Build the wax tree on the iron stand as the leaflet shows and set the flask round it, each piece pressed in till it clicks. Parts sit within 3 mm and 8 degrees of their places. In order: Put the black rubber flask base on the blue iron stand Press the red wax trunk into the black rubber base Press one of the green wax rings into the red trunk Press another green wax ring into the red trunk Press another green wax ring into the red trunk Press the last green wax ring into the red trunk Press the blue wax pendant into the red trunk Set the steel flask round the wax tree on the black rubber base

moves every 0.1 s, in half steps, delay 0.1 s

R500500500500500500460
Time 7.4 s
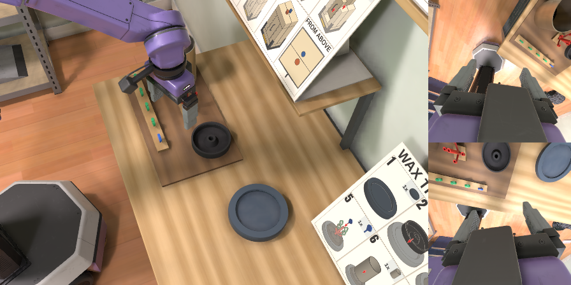C557 R479694398500600500571500429094e404602393 L425688477500600500571500429094e346633505

R502504500500502500460 L497494505
R505512497500506500460e509506514 L490486510
R515528495500512500463e523514530 L478470521
R525548491500522500500e538522535 L466454532
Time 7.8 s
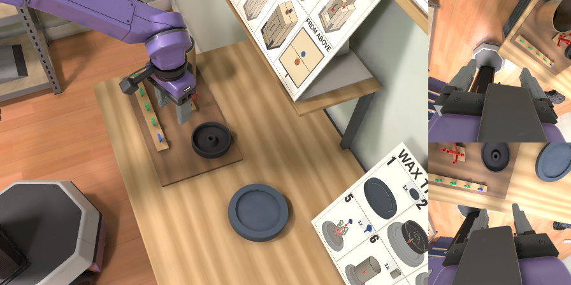C557 R480696397500600500569500428038e404603394 L424687477500600500571500429094e345632505

R534566488500530500500 L465448536
R540578485500538500500 L468456532
R539580483500540500500 L480470521
R539578483500542498500
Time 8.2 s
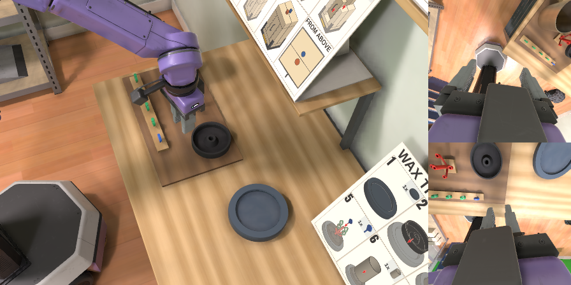C557 R485706396499600500556500417024e412607399 L419679483501600500571500429094e339629508

R533572485500538498500
R532568487500528498500
R525560491500516498500
R519550494
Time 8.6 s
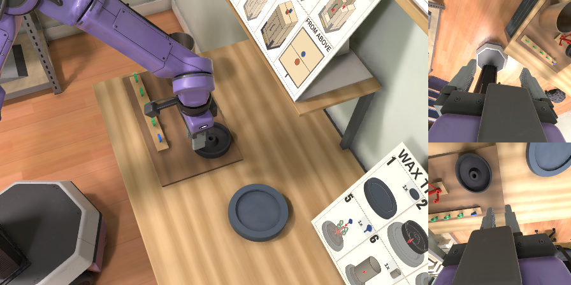C557 R491718393500600500539500408024e422613401 L418678484500600500571500429094e338628508

R511534495
hold
R502506500
hold
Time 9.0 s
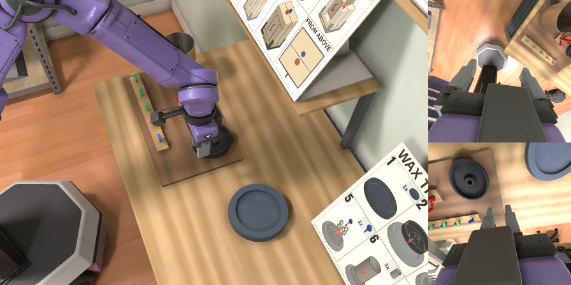C557 R493724392500600500537500407024e427617401 L418678484500600500571500429094e338628508

hold
hold
B505500500
B518500500
B532500500
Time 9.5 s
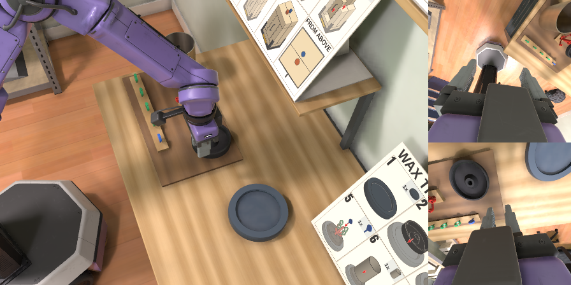C557 R494724393501600500537500407024e428617401 L419677484500600500571500429094e339628509

B538500500
B532500500
B517500500
hold
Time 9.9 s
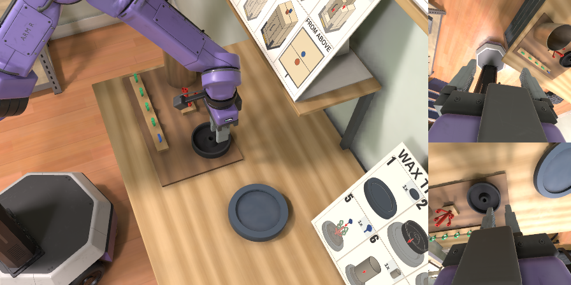C557 R505725404500600499537499407024e437617411 L431679496499600499571500429094e348628518

hold
hold
hold
hold
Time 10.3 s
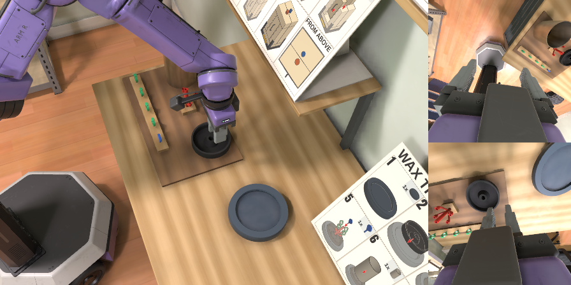C557 R503723402501600500537500407024e438617411 L428677493501600500571500429094e349628519

hold
hold
hold
hold
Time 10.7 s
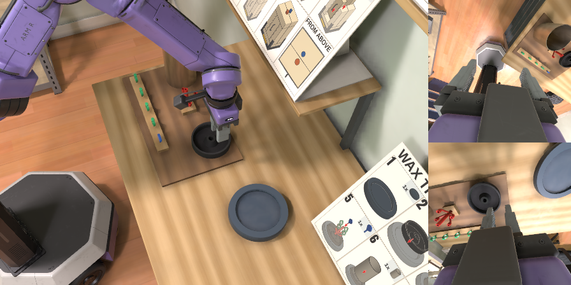C557 R504724403500600500537500407024e438617412 L429678495500600500571500429094e349628519

hold
hold
hold
R498508498
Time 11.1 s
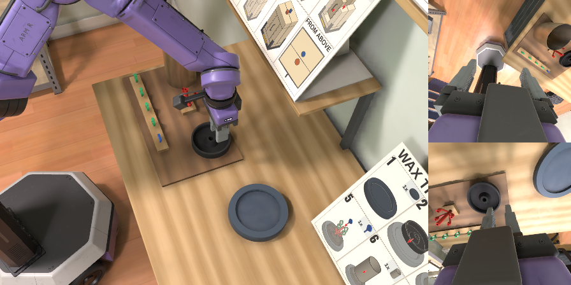C557 R504724403500600500537500407024e438617411 L429678495500600500571500429094e349628519

R498520498
R498544498
R500562500
R500562500
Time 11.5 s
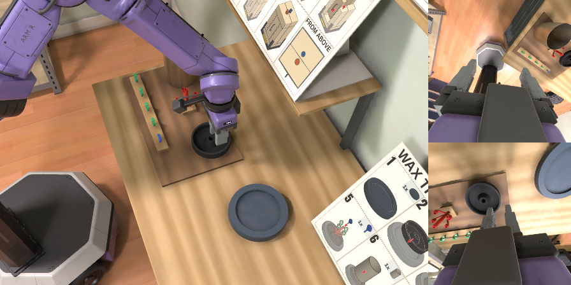C557 R504728403500600500537500407024e440618411 L429678494500600500571500429094e349628519

R500550500
R498530500
hold
hold
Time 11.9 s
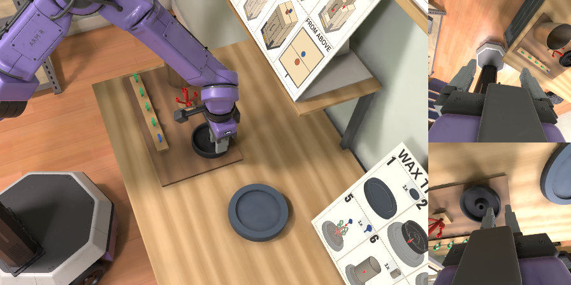C557 R504736403500600500537500407024e444622411 L429678494500600500571500429094e349628519

hold
hold
R500512500
R500526500
R498542500
